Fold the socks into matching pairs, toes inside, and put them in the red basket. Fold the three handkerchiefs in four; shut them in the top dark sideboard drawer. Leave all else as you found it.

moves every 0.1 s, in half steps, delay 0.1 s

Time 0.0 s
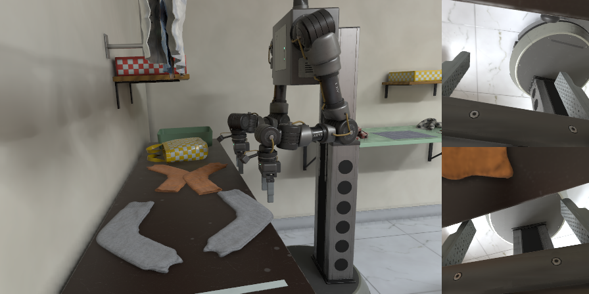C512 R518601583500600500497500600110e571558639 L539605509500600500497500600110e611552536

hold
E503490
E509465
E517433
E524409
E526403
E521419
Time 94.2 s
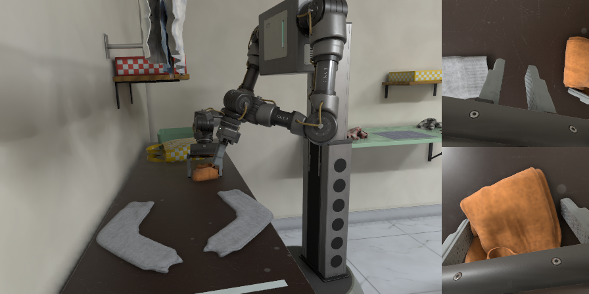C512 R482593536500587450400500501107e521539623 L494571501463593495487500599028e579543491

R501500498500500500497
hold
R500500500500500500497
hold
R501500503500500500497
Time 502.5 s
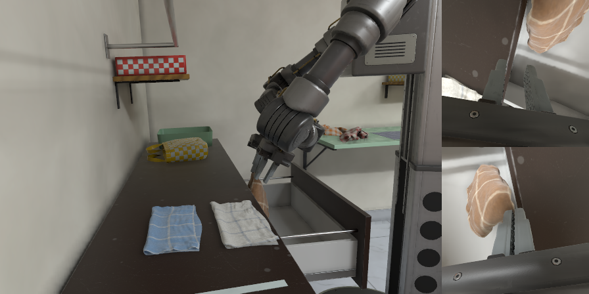C512 R528586517460587470412455488002e564511602 L531585495454588508588545511023e537529424

hold
hold
hold
hold
hold
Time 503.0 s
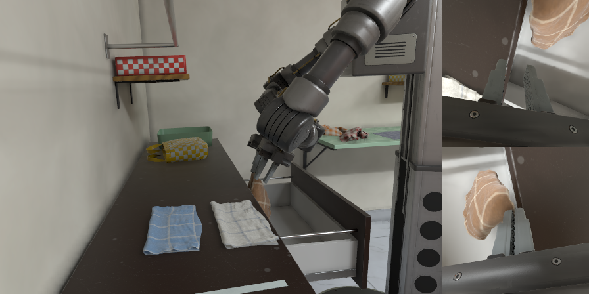C512 R528586517460587470412455488002e564511602 L531585495454588508588545511023e537529424

hold
hold
hold
hold
hold
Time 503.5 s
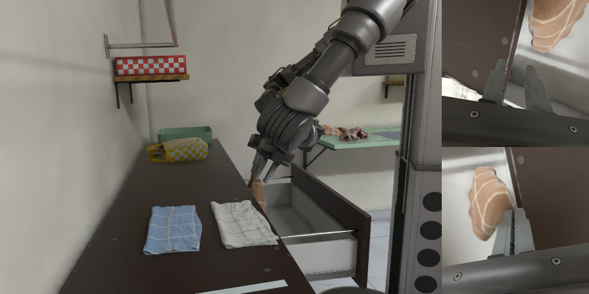C512 R528586517460587470412455488002e564511602 L531585495454588508588545511023e537529424

hold
hold
hold
hold
hold
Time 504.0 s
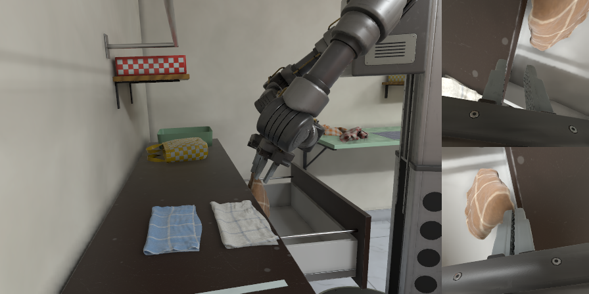C512 R528586517460587470412455488002e564511602 L531585495454588508588545511023e537529424

hold
hold
hold
hold
hold
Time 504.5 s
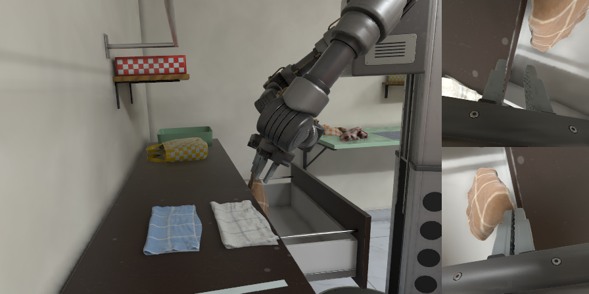C512 R528586517460587470412455488002e564511602 L531585495454588508588545511023e537529424

hold
R500496500 L500498500
R500486500501500504500 L499494498
R501474502500502508500 L501490496501500502500
R501458502500502515500 L497484490502500506500
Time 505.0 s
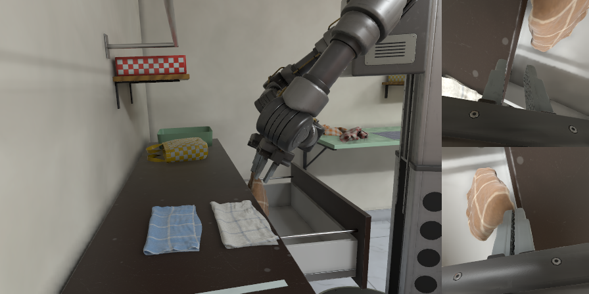C512 R528584517458586471412453488002e564510602 L531585494454588508588545511023e536528424

R498446501499502519500 L496480485500502508500
R496438501502502522500 L492478479500502506500
R496436501502502522500e497486511 L492478477500500506500
R498436499500504523500e494484510 L491478475502500506500
R498440499499504521500 L491478473502500508500e472462480
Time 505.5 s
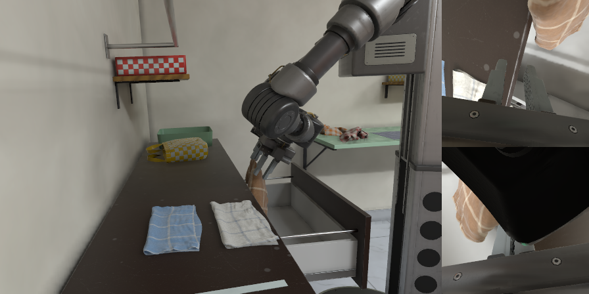C512 R527570518444578472421440490002e564507606 L529580490448585509585551511023e526517423

R496442501499502521500 L490480471500500506500e480468470
R494438500502502522500 L490480471500502506500e483468467
R496440499500502523500 L489482472502502508500e482464470
R498442492499502521500e438408485 L488482470503504510500e478456471
R498450492498502517500e398352442 L487484473503504510500e477454477
